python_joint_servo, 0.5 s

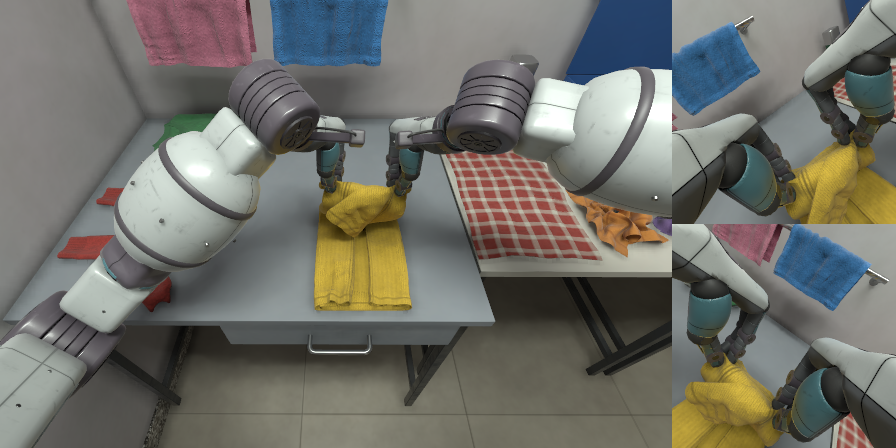R joints 107 54 -82 122 50 -67 64, 699 -118 940, 4 9 -100, 98 20 5, 0, tips 20 42 154, 31 61 154, 6 64 154. L joints 73 24 -40 119 29 -96 42, 706 8 940, 4 -9 -100, -98 21 -6, 0, tips 22 -45 154, 31 -64 155, 6 -64 154. Torso joints 405. Base. Head 0 49. Camera 225 0 1354, 66 0 -75, 0 -100 0
right.servo_j([1.869, 0.941, -1.435, 2.137, 0.866, -1.175, 1.115])
right.gripper.move(0.000)
right.move_thumb(0.020, 0.042, 0.154)
right.move_index(0.031, 0.061, 0.154)
right.move_middle(0.006, 0.064, 0.154)
left.servo_j([1.265, 0.416, -0.700, 2.076, 0.501, -1.681, 0.735])
left.gripper.move(0.000)
left.move_thumb(0.022, -0.045, 0.154)
left.move_index(0.031, -0.064, 0.155)
left.move_middle(0.006, -0.064, 0.154)
torso.move(0.405)
base.move(0.000, 0.000, 0.000)
head.move(-0.001, 0.849)

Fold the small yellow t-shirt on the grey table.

right.servo_j([1.805, 0.992, -1.438, 2.264, 0.776, -1.198, 1.209])
right.move_thumb(0.023, 0.064, 0.147)
right.move_index(0.029, 0.049, 0.149)
right.move_middle(0.007, 0.059, 0.151)
left.servo_j([1.175, 0.448, -0.712, 2.205, 0.455, -1.706, 0.793])
left.move_thumb(0.024, -0.064, 0.147)
left.move_index(0.029, -0.050, 0.149)
left.move_middle(0.007, -0.060, 0.152)
